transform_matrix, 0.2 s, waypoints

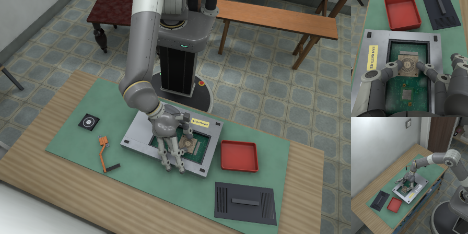R 601 220 54, 5 59 -81, 100 -8 0, 35, tips 0 -30 176, 30 108 170, 0 28 178, -30 107 169. Camera 932 271 793, -49 -14 -86, -29 96 1
matrix: 0.066 0.996 0.052 0.601 0.805 -0.084 0.587 0.220 0.589 0.003 -0.808 0.054; gripper: 0.035; thumb: 0.000 -0.030 0.176; index: 0.030 0.108 0.170; middle: 0.000 0.028 0.178; ring: -0.030 0.107 0.169

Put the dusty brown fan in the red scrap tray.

matrix: 0.066 0.996 0.051 0.601 0.805 -0.084 0.587 0.220 0.589 0.003 -0.808 0.062; gripper: 0.020; thumb: 0.000 -0.012 0.170; index: 0.030 0.100 0.175; middle: 0.000 0.002 0.169; ring: -0.030 0.099 0.173
